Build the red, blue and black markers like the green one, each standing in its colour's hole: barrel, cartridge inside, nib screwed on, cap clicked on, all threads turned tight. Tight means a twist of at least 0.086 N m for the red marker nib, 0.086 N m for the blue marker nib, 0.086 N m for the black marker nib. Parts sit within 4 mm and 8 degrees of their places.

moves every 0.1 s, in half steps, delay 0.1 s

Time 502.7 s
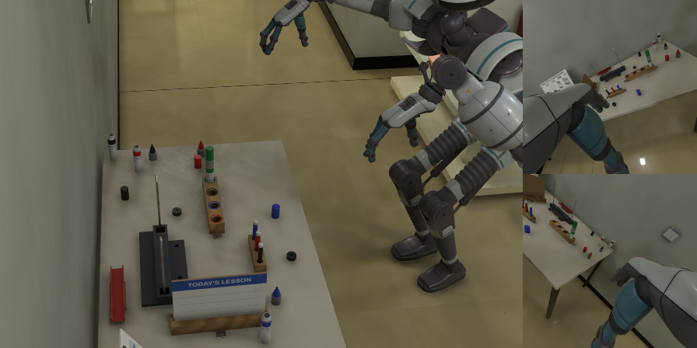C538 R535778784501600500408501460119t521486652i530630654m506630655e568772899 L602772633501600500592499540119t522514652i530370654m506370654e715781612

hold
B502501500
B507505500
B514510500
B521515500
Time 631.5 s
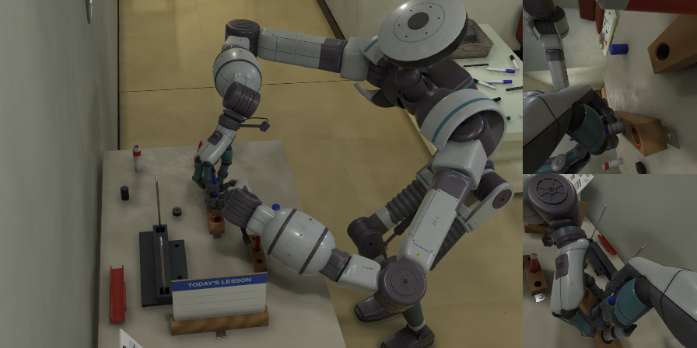C538 R480813640501600499415500448016t521540653i534576654m509576654e496768769 L482826639431553550441500419020t521464653i534423655m509425655e600820551

R501508498503602499500e481486398 Lt501484496i499508498m499505497
R501508498503604499500e486464391 Lm499507497
R499508497504604500500e496414389 Lt502485496i499509498
R499508497504602500500e508384388 Lm500507497
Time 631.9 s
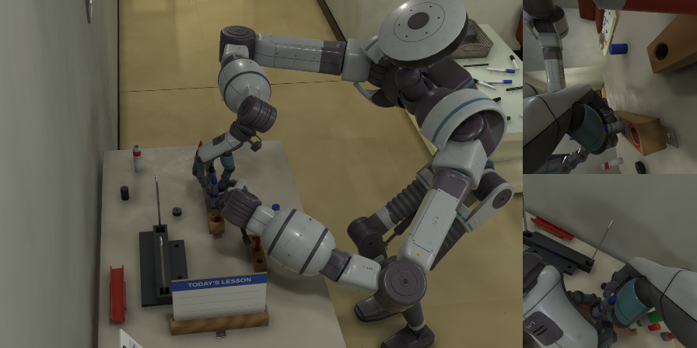C538 R480813640501600498404502529016t521539653i534576654m509576654e494757747 L482826639431553550441500419017t521461653i534423654m509425654e600820551

R500508500504590500500e516396402
R499506502504554500500e512442442 Li498509497
hold
hold
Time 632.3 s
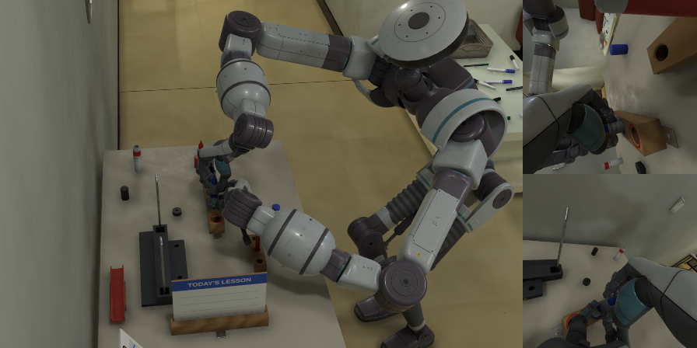C538 R480813640500600499425500566016t521539653i534576654m509576654e496743735 L482826639431553550441500419017t521462653i534424655m509425654e600820551

hold
R500504500t500509498i499495499m500495498e503488499
R498502499t500502500i500499500m500499500e506476496
Rt500499500i500501500m500501500e507474494
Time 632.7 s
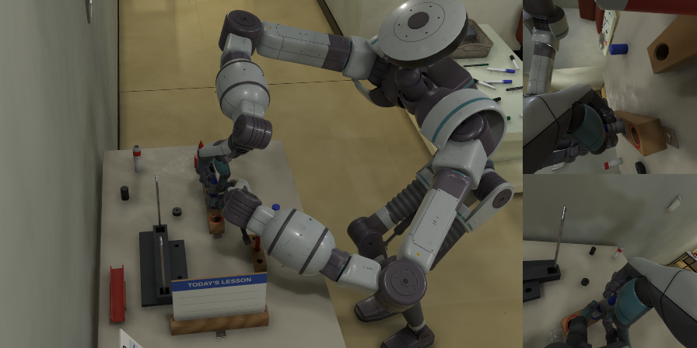C538 R480813640500600500425500566017t521539653i534576654m509576654e497741734 L482826639431553550441500419017t521461653i533424654m509425654e600820551

R499502502500494500500
R499502502500458500500i500501500m500501500e504482537
R499502502500420500500t500500499i500502500m500501500
R501498503500400500500t500497500i500504500m500504500
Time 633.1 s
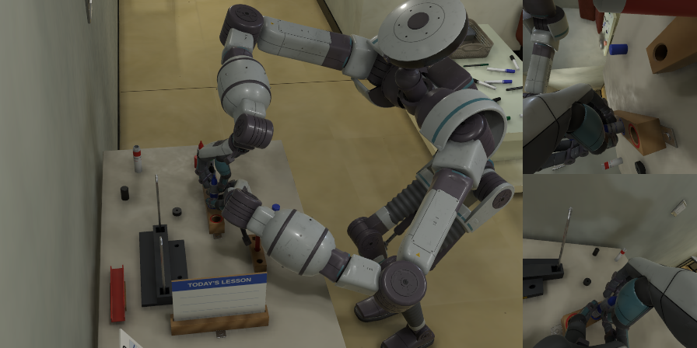C538 R480813640500600501409500541020t522537653i534577654m509578654e498737741 L482826639431553550441500419017t521462653i533424654m509425654e600820550

R500498504500396500500t500494500i500507500m500507500e501522612
R501498503497396501500t500493500
R499498502496398500500t500496500
R499498502498404499500t500499500e514524598
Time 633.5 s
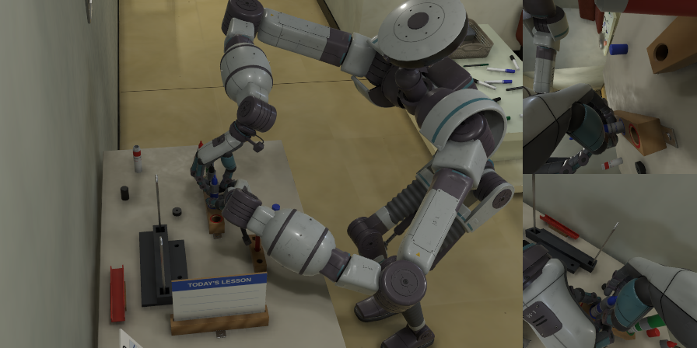C538 R480813640500600502403501475033t522531653i534584654m509584654e499742764 L482826639431553550441500419017t521462653i533424654m509425654e600820550

R499496502498412499500
R500496500496418500500t500505500i500497500m500497500e515512561
R498498499496426498500i500496500m500496500
R497498501496430498500i500496500e507514529 Lm500505498
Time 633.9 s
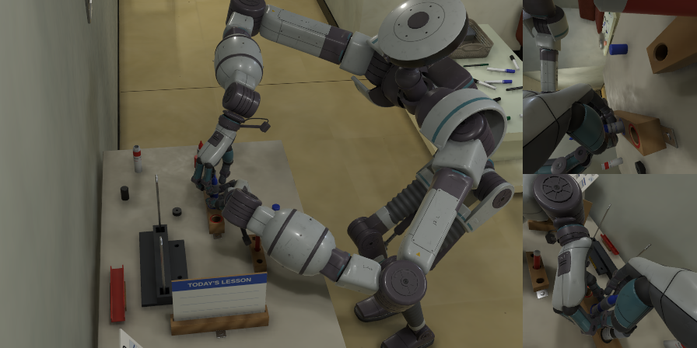C538 R480813640499600502438501421030t522532653i534583654m509583654e501745776 L482826639431553550441500419017t521462653i533424654m509425654e600820551

R497498501496450498500t500504500i500496500m500496500
R496498498496478498500i500496500m500496500
R498498499498494499500t500503500i500496500m500496500
Rt500503500i499495500m500496500
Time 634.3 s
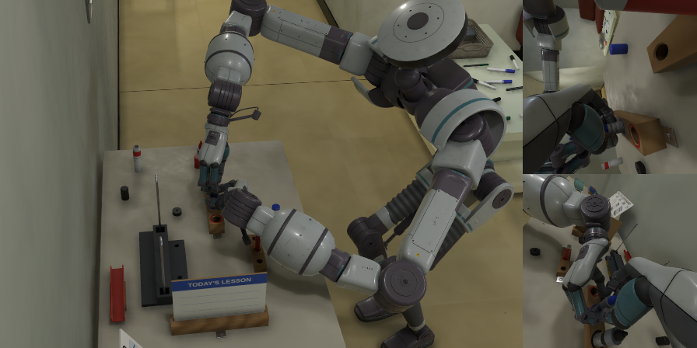C538 R480813640500600500463500407021t522537653i534578654m509578654e502747779 L482826639431553550441500419017t521462653i533424654m509425654e600820550

Rt500499500i499500500m500496500
R500500500500518500500t500503499i499498499m500499499
R500502500500546500500t500509497i499496498m499498498e498496490
R502502501500564500500t501515496i499493498m499495498
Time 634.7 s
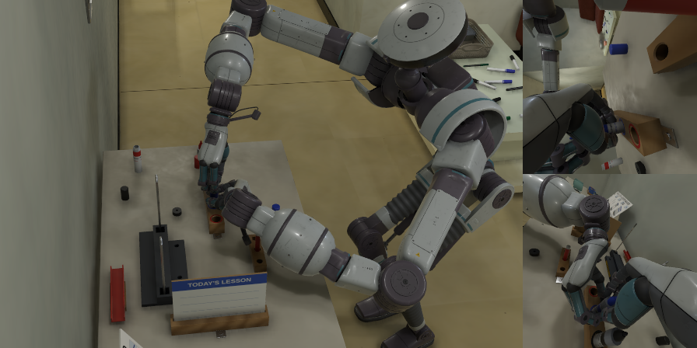C538 R480813640500600500450500414018t521538653i533577654m509577654e501746778 L482826639431553550441500419017t521461653i533424654m509424654e600820551

R503500499500572500500m499494498
R501500498500580500500
R501500498502586501500i499492498e487472429
R501500498503594499500m500494498
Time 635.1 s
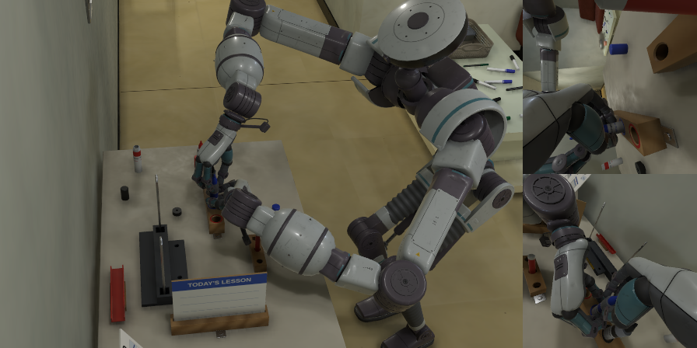C538 R480813640501600499414500449016t521540652i533577654m508576654e499743768 L482826639431553550441500419017t521461653i533424654m509424654e600820551

R501502498503600499500e487472394
R501502498504604502500
R500502500504604502500t501508498i499495499m500496499
R501502498504602500500t500502500i500499500m500499500e501480389
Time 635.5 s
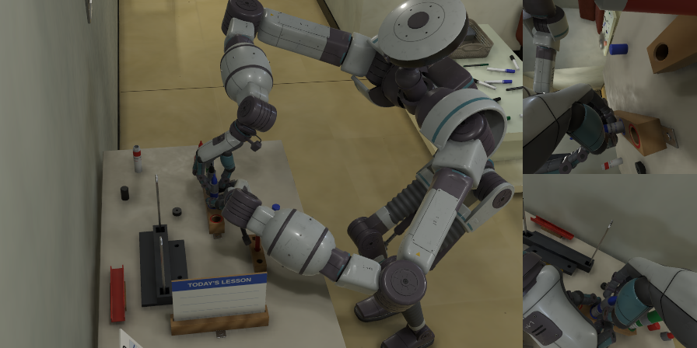C538 R480813640501600498402501520016t521539652i534576654m509576654e497740747 L482826639431553550441500419017t521461653i533424654m509424654e600820551

R498502499504590500500t500499500i500501500m500501500
R501502498504552500500
R500502500503504499500i500502500m500501500
R499500502502452501500t500500499m500502500e503486538
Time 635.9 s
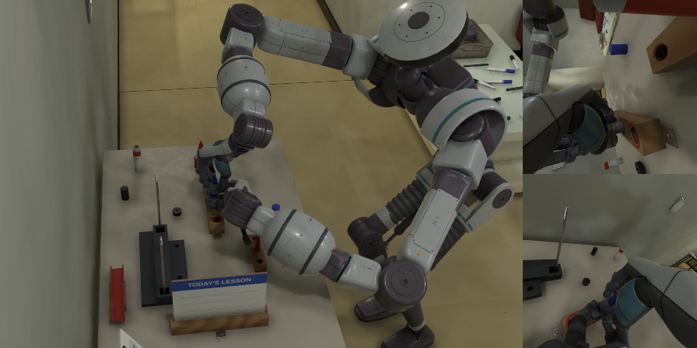C538 R480813640500600499424501565020t521537653i534577655m509577654e497738735 L482826639431553550441500419017t521461653i533424654m509424654e600820551

R501500503502414501500t500497500i500504500m500504500
R502498501500400500500t500493500i500506500m500507500
R501500503500396500500t500492501i500506500e507506610
R501500503497396501500t500496501m500504500
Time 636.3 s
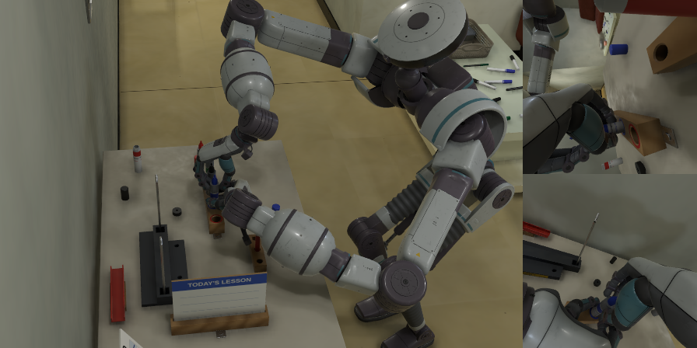C538 R480813640501600502400501500031t521531653i534583655m509583654e498737753 L482826639431553550441500419017t521461653i533424654m509424654e600820550

R501498503497398501500t500500501
R499498502497406501500e513528595
R499498502496412498500t500503500i500499500m500499500
R500498500496420498500t500506500i500495500m500496500e515506557
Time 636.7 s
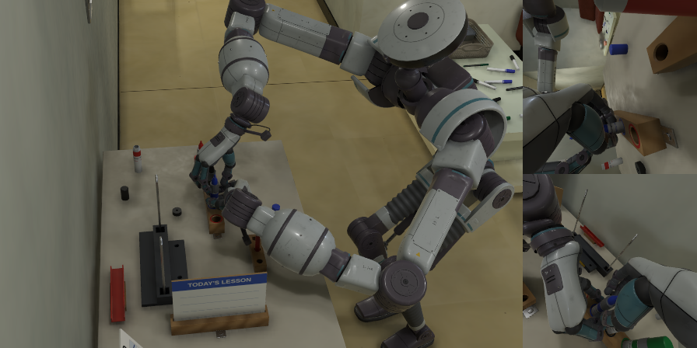C538 R480813640500600502424501435033t521531654i534585655m509585654e501742772 L482826639431553550441500419017t521461653i533424654m509424654e600820550

R498498499496428498500t500507500
R498498499498432499500i500495500m500496500
R497500501498452499500t500506500i500495500m500495500
Rt500505500i500495500
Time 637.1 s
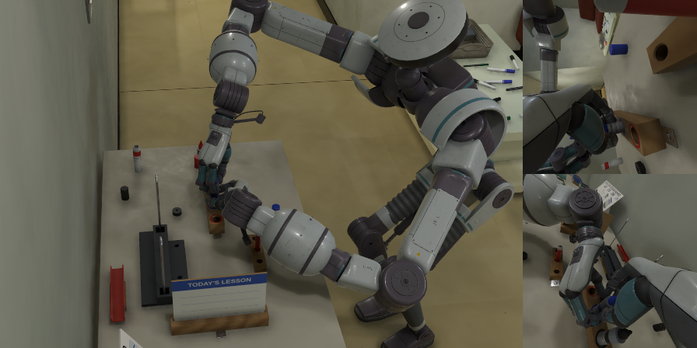C538 R480813640499600501460501409022t521538654i534580655m509580654e502745778 L482826639431553550441500419017t521461653i533424654m509424654e600820551

Rt500501499i500500499m500495500
R501500498498500499500t501505498i499498499m500499499
Rt501511496i499495498m500497498
Rt501514497i499494499m500497498
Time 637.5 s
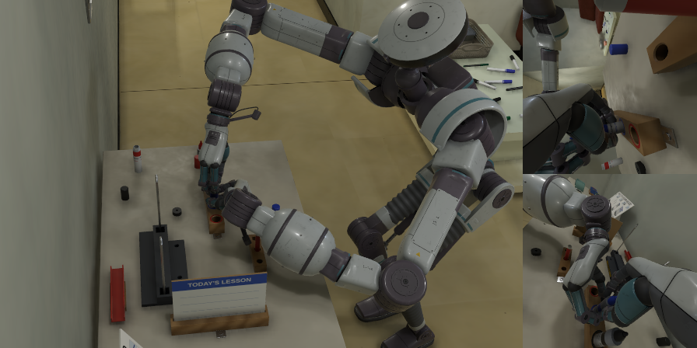C538 R480813640500600500463500407018t522539653i534578654m509578654e502745778 L482826639431553550441500419017t521462653i533424654m509425654e600820551

R500500500500520500500t501511497
R502500501500548500500e499492488
R502500501500564500500t501511497i499494498m500495498
R501500498500572500500t501513497i499493498m500494498
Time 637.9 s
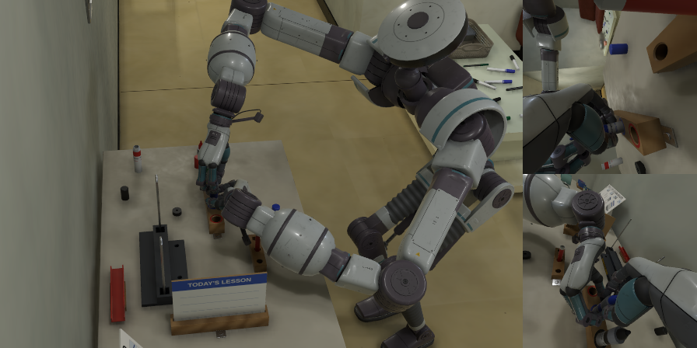C538 R480813640500600500443500418017t521540653i534578655m509578654e502744777 L482826639431553550441500419017t521462653i533424654m509425654e600820551

R501500498502580501500t502514496i499492498e491470446
R501500498502588501500 Li499509497m499505499
R503502499502596501500e488468407
R501502498503600499500
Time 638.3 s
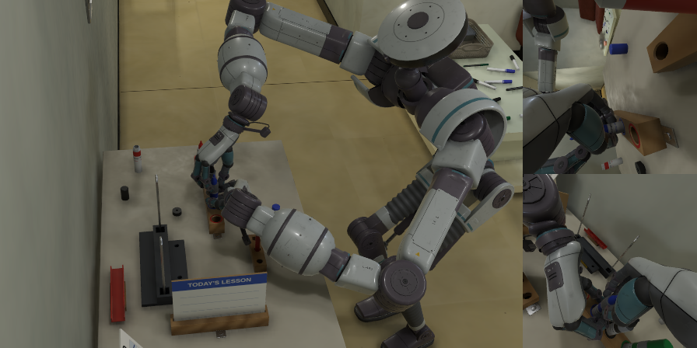C538 R481813640501600499403500475016t521541653i534577655m509578654e499738763 L482826639432553550441500419017t521462653i534424654m509425654e600820551

R501502498504602500500
R501502498504602500500t501508498i499496499m500496499e495486382
R501502498504602500500t500501500i500499500m500499500e504474386
R501502498504588500500t500499500i500501500m500501500e510470402
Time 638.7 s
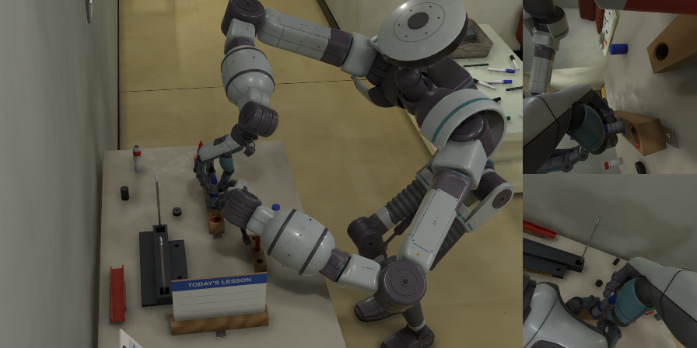C538 R481813640501600498408501540017t521540653i535577655m509578654e498735740 L482826639432553550441500419017t521461653i534424654m509424655e600820551

R501502498504548500500
R500502500504498500500t500500499i500501500m500501500
R499502502502446501500t500500499i500502500m500501500e503488538
R499502502500412500500t500496500i500505500m500504500e498502584
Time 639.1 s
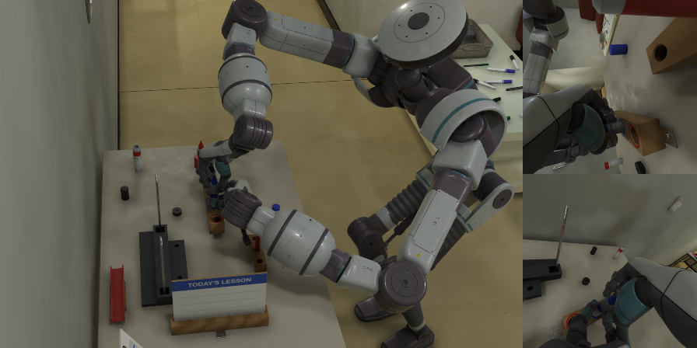C538 R481813640500600500419500558020t521538653i535579655m509580654e499732737 L482826639431553550441500419017t521461653i534424654m509425655e600820551

R501498503500398500500t500491500i499507500m500507500
R501500503500396500500t500492500i499505500m500505500
R500498500497396501500t500496500i499502500m500502500
R500498500496398500500
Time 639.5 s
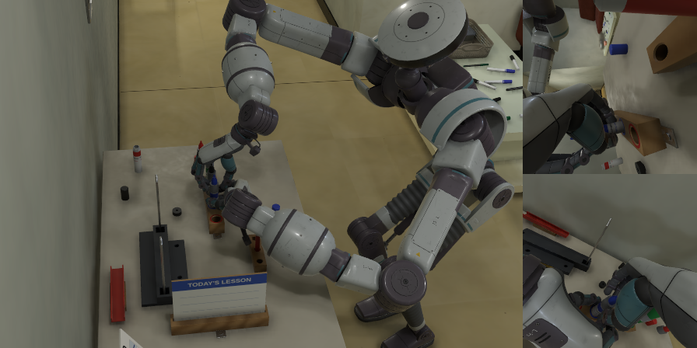C538 R481813640500600502402501479034t521530653i534585655m509586655e499736759 L482826639431553550441500419017t521461653i534424654m509425655e600820551

R499498502496406500500e512530597
R501500503498412499500t500502500i500498500m500499500
R499498502498420499500t500505500i500494500m500495500e514506554
R497498501496428498500
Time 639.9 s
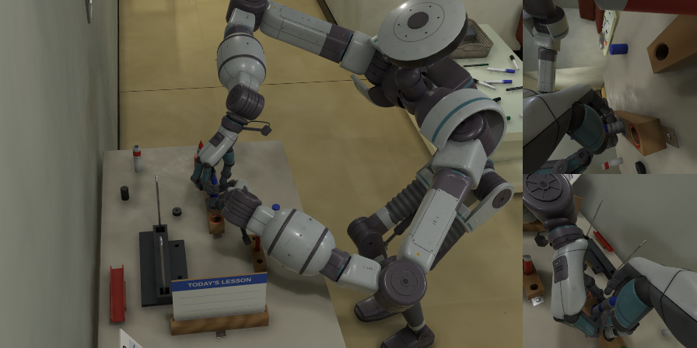C538 R481813640500600502436501423030t521532653i534583655m509584655e502739774 L482826639431553550441500419017t521461653i534424654m509425655e600820551

R498496499496434500500t500504500i500494500m500495500
R498500499496456500500t500503500i500494500m500495500
R497500501498482499500t500503500i500494500m500495500
Rt500504500i500494500m500495500
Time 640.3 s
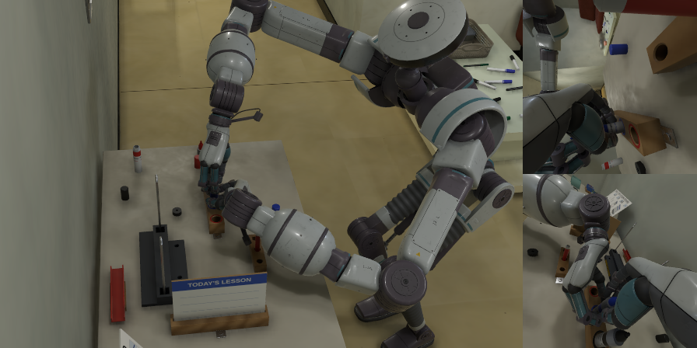C538 R480813640499600500463500407020t521536653i534576655m509578655e502743778 L482826639431553550441500419017t521461653i534424654m509425655e600820551

Rt500501500i500498500m500499500
R500500500500502500500t501506498i499496498m499497498
R500502500500524500500t501512496i499494497m499495497
R500502500501550498500t501510497i499495498
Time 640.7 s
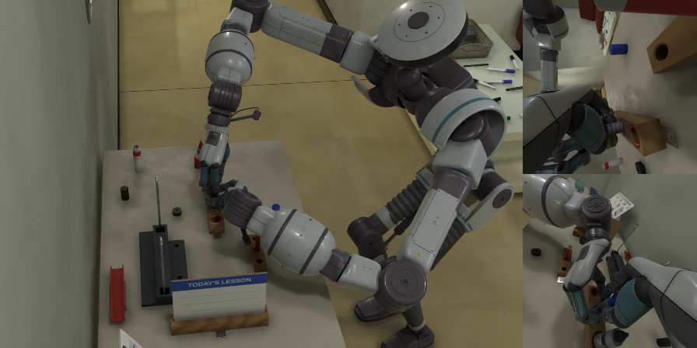C538 R480813640500600500461500408018t521537653i534574655m509577655e502742778 L482826639431553550441500419017t521461653i534424654m509425655e600820551

R501500498500564500500t501511497i499495498m500495498
R501500498500574500500t501512497i499494498m500494498
R501500498500582500500t501513497i499493498m500493498
R498500499502588501500
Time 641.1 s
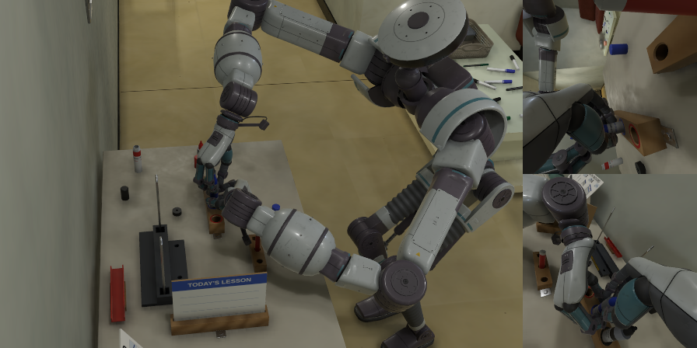C538 R480813640501600499417501445016t521539653i534574654m509577654e501738770 L482826639431553550441500419017t521461653i534424654m509424655e600820551

R499500497502596501500e489470406
R499502497502600501500
R499502497504602502500e493478386
R498502499504604500500t501507498i499496499m500496498
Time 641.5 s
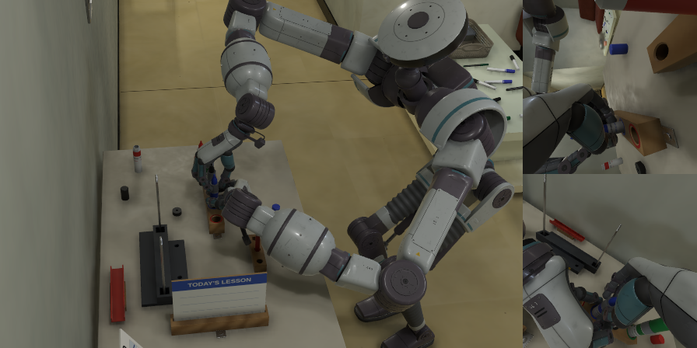C538 R480813640501600498401501514016t521539653i534574654m509576655e499734750 L482826639431553550441500419017t521461653i534424654m509424655e600820551

R497502501504604500500t500501500i500499500m500499500e500494391 Lt504485496i498510497
R500502500504584500500t500499500i500501500m500501500e508480412
R502502501504544500500e512472448
R502500501502494501500t500499500i500501500m500501500
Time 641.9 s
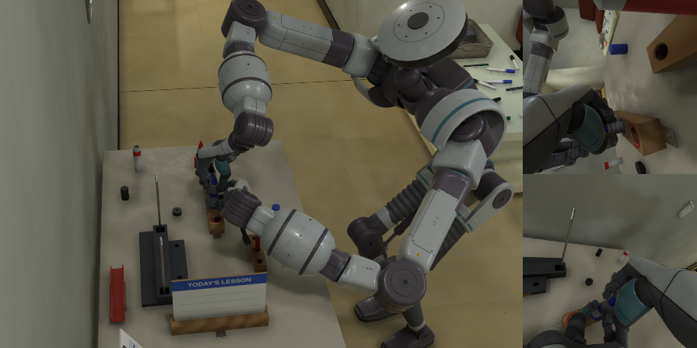C538 R480813640501600499424501565019t521537653i534575655m509578655e500730733 L482826639431553550441500419017t521461653i533424654m509424655e600820551

R501500503502442501500i500501500m500502500
R502500505502408501500t500496500i500505500m500505500
R503500503499398502500t500493500i500511500m500507500
R502498501497396501500t500493500i499511499
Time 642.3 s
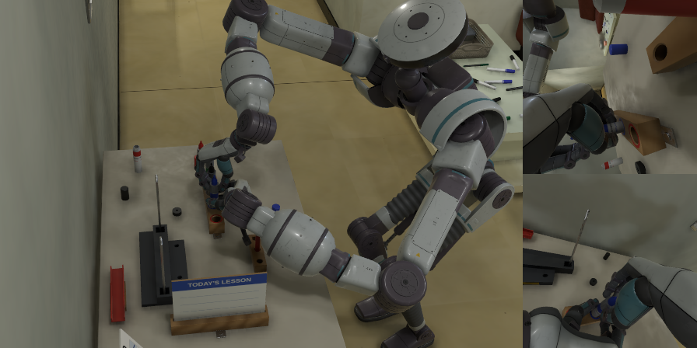C538 R480813640500600501403500525025t521534653i535578655m509581655e500730748 L482826639431553550441500419017t521461653i533424654m509425655e600820550

R500498500498396499500t500497500i499506500
R499498502498400499500t500501500i499500500e509528609
R499498502497406501500
R499498502496412500500t500503500i500499500m500498500e512526577
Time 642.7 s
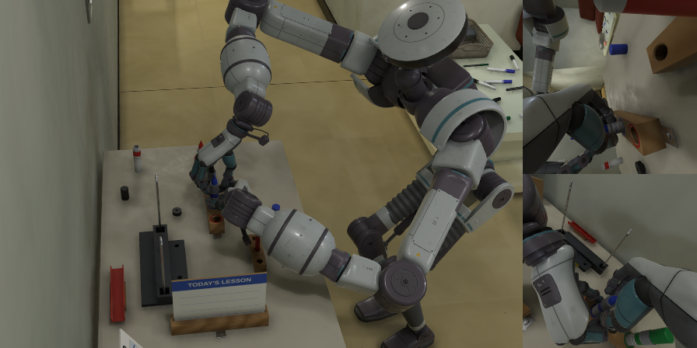C538 R480813640500600502412501452035t521530653i533586655m509585655e501736768 L482826639431553550441500419017t521461653i533424654m509425655e600820550

R499498502496422498500t500505500i500496500m500494500e513510556
R497498501496430498500t500505500i500495500
R498496499496436500500t500504500i500495500m500494500
R498500499498458499500t500504500i500495500m500494500
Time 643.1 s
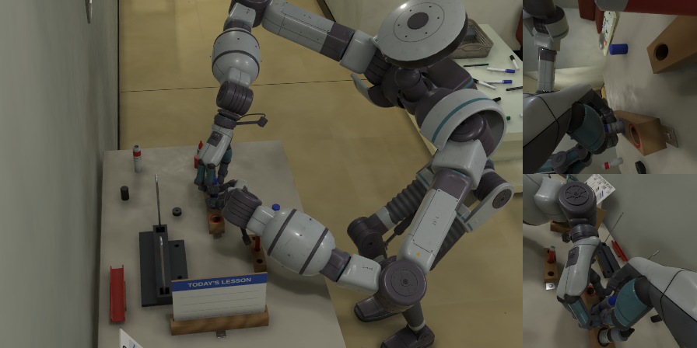C538 R480813640500600501452501412025t522535653i533581655m509580655e503739777 L482826639431553550441500419017t521461653i533424654m509425655e600820550

R497500501498484499500t500504500i500495500m500499500
Rt500504500i500495500
Rt500501500i500499500m500498499
R500500500t500505498i499497498m500494498
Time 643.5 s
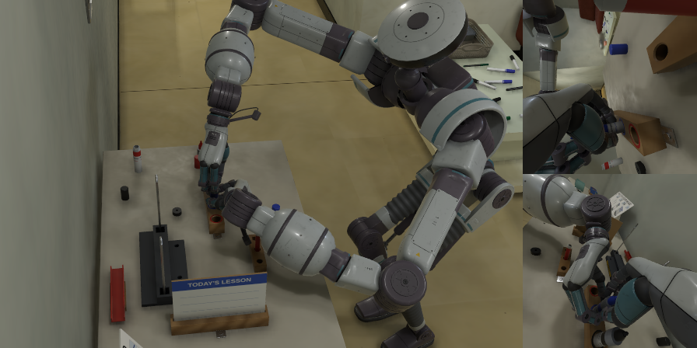C538 R480813640500600500463500407020t522538654i534578655m509578655e503741778 L482826639431553550441500419017t521461653i533424654m509425655e600820550

R500500500500522500500t500509497i499495498m500492497e497510501
R500500500501548498500t501510497e492520492 Lt502485496
R501500498500562500500t501511497i499495499
R501500498500572500500t501513496i499494498m499493497
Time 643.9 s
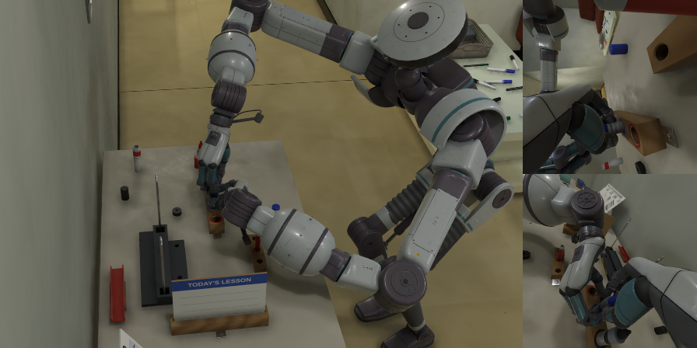C538 R480813641501600500443501418018t522538653i534577654m509576654e502743776 L482826639431553550441500419017t521461653i533424654m509425655e600820551

R503500499502580501500t501514496i499493498m499492497
R501500498502588501500
R501500498502596501500e488470407
R501500498502600501500
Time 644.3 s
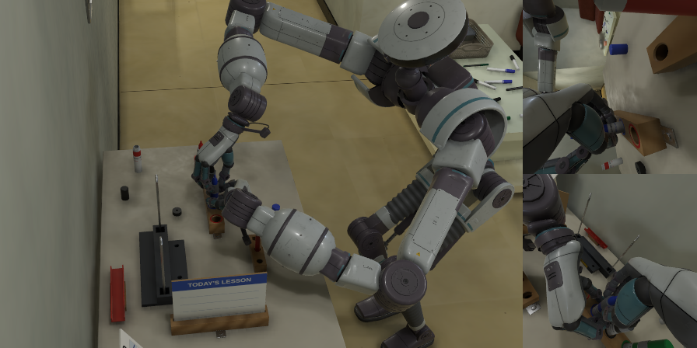C538 R480813640501600499406501466017t522539653i534577654m509576654e499738762 L482826639431553550441500419017t521461653i533424654m509425655e600820551

R501500498504602502500e492474388
R499500497504604502500t501508498i499496499m500496499
R499502497504604500500t500501500i500499500m500499500e504476386
R499502497504586500500t500499500i500501500m500501500e511468404
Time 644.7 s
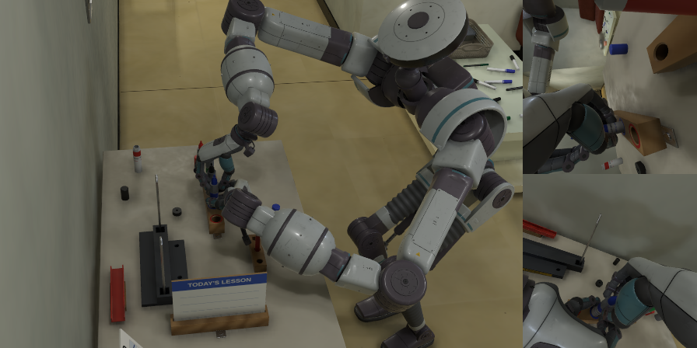C538 R480813640501600498409501540017t522539653i534577654m509576654e498734740 L482826639431553550441500419017t521461653i533424654m509425655e600820551

R500500500504548502500
R499500502502500501500t500500499i500501500m500501500
R499502502502446501500t500500499i500502500m500501500
R499500502502412501500t500496500i500505500m500504500
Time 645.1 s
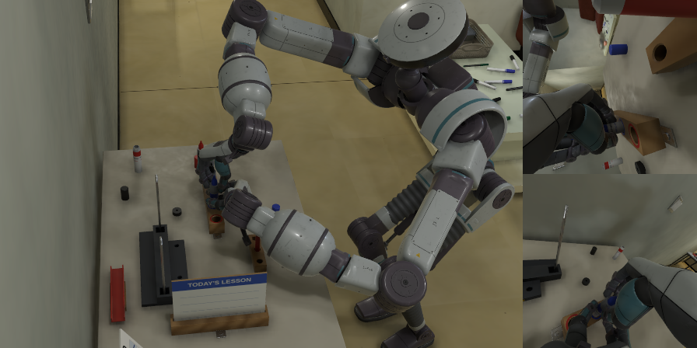C538 R480813640500600500419501559020t521537653i534578654m509577655e499732737 L482826639431553550441500419017t521461653i533424654m509425655e600820551

R501498503500398500500t500493501i500506500m500509500
R501498503498396499500t500495501
R501498503497396501500m500504500
R499498502497400501500
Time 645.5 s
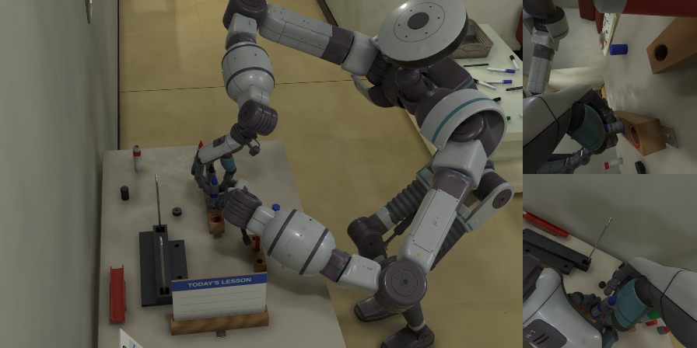C538 R480813640500600502402501479033t521531653i534584654m509586655e500735759 L482826639431553550441500419017t521461653i533424654m509425655e600820550

R499498502497406501500
R500498500496412498500t500503500i500499500m500498500e512526577
R499500502496422498500t500506500i500495500m500495500e514508554
R497498501496430500500t500506500m500495500
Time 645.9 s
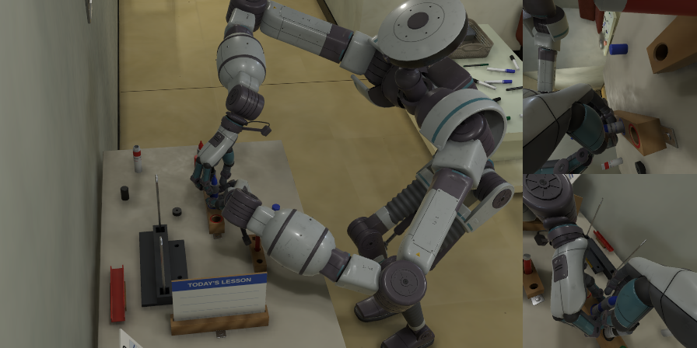C538 R480813640500600502430501428031t521532653i534584654m509584655e502739774 L482826639431553550441500419017t521461653i533424654m509425655e600820550

R498498499497436501500t500505500i500495500m500495500
R498498499498454499500t500504500i500495500m500495500e501514513
Rt500504500i500495500m500495500
Rt500499500i500495500m500499500
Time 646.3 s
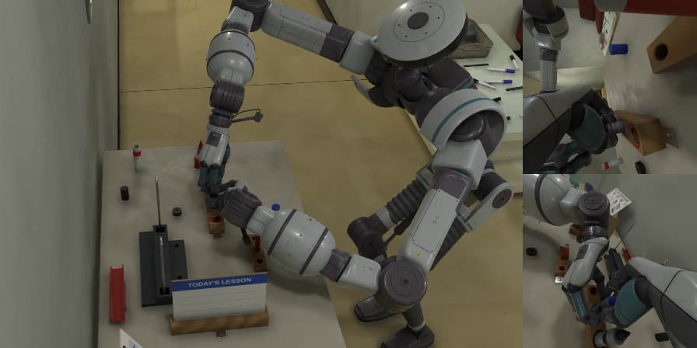C538 R480813640499600501463500407019t522538653i534578655m509578655e502742778 L482826639431553550441500419017t521461653i533424654m509425655e600820551

R500500500498500499500t500502499i500499499m500499499
Rt500508498i499498499m500496498
Rt501513497i499496499m500494498
R500500500500520500500i499495499e499502497
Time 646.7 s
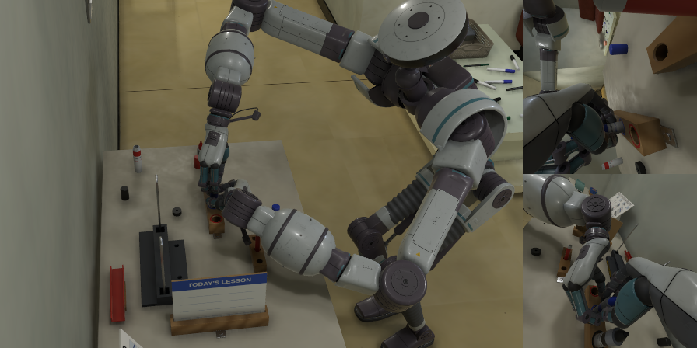C538 R480813640500600500463500407018t522539653i534576654m509577654e502742778 L482826639431553550441500419017t521461653i533424654m509425655e600820551

R500500500501548498500
R500500500501564498500t501511497i499494498m499494498
R501500498502572501500t501513496m499493497
R501500498502580501500t501515496i499493498m499492497
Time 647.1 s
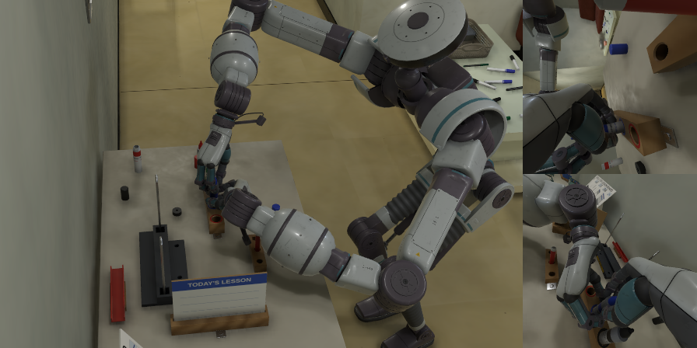C538 R480813640501600500433501426016t522539653i534576655m509577655e502739774 L482826639431553550441500419017t521461653i533424654m509425655e600820551

R501500498502588501500e489472430
R498500499502594501500
R498502499502600501500e492468394
R498502499504602502500
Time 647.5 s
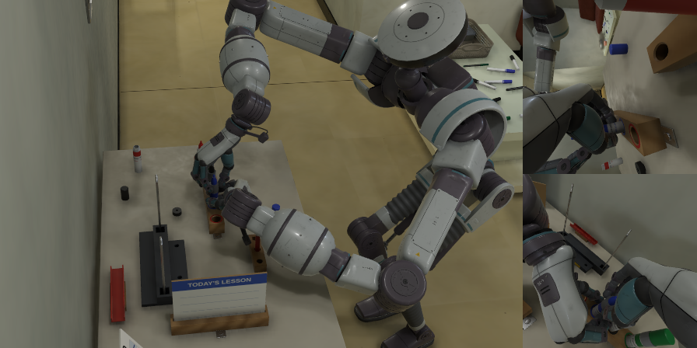C538 R480813640501600499401501484016t522540653i534576655m508577654e500734757 L482826639431553550441500419017t521461653i533424654m509425655e600820551

R498502499504604500500t500509498i499496499m500496499
R498502499504604500500t500502500i500499500m500499500e498496390
R500502500504586500500t500499500i500501500m500501500e506484407
R502502501504548500500e510476441
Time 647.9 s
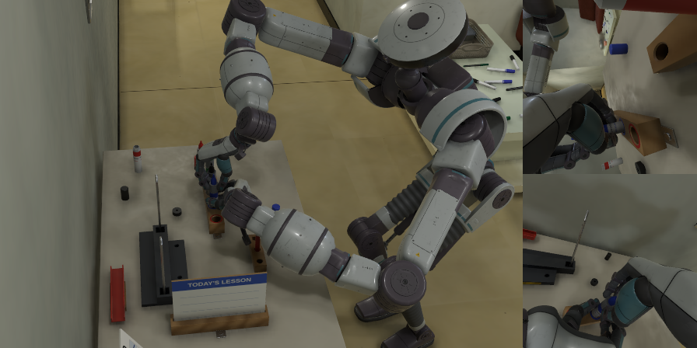C538 R480813640501600498417501556017t521538654i534576655m508577655e499732736 L482826639432553550441500419017t521461653i533424654m509424655e600820551

R502502501504500500500i500502500m500501500e509474489
R501502503502446501500t500500499m500501500e502490540
R501500503500410500500t500497500i500505500m500504500
R500500504500398500500t500493500i500507500m500507500
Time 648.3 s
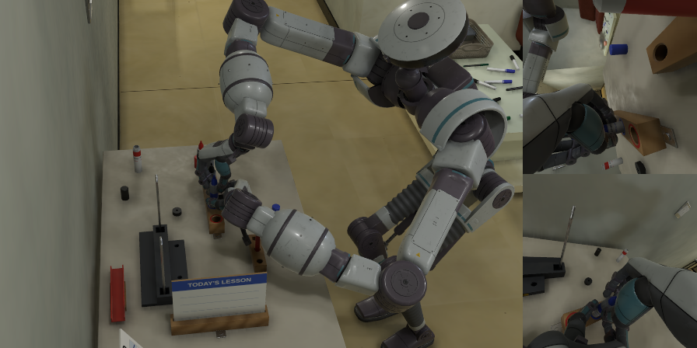C538 R480814640501600500406501535022t522536653i534579655m508579655e500729742 L482826639431553550441500419017t521461653i533424654m509425655e600820551

R501498503499396502500t499492500
R502498501497396501500t500496500
R500498500498398499500
R499498502498406499500t500501500e511528594
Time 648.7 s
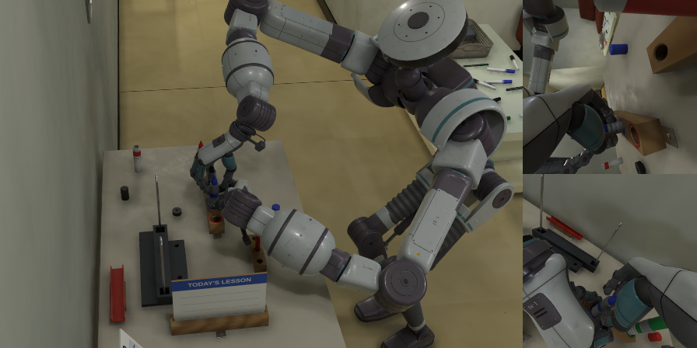C538 R480814640500600502405501470034t521530653i534585655m508585655e501734764 L482826639431553550441500419017t521461653i533424654m509425655e600820551

R499498502496412500500t500503500i499498500m501498500
R499498502496422500500t500507500i499494500m501494500e514508558
R497498501496430498500t500506500
R498498499498436499500t500505500i500494500m500494500
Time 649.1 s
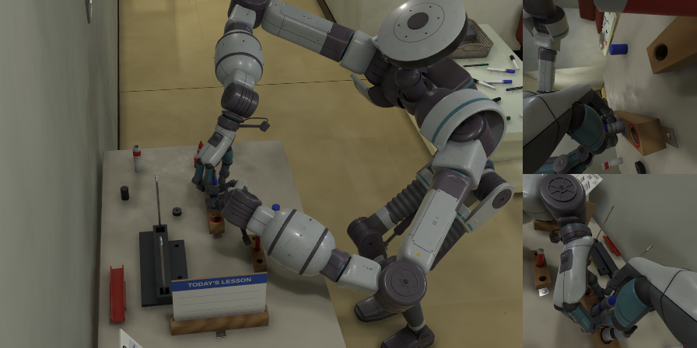C538 R480813641500600501445501416024t522536653i533580655m509580655e503737776 L482826639431553550441500419017t521461653i533424654m509425655e600820551

R498500499498454499500t500504500i500494500m500494500
Rt500504500i500494500m500494500
R497500501498496499500t500503499i500498499m500498499
R500500500t500509497i499496498m499497497
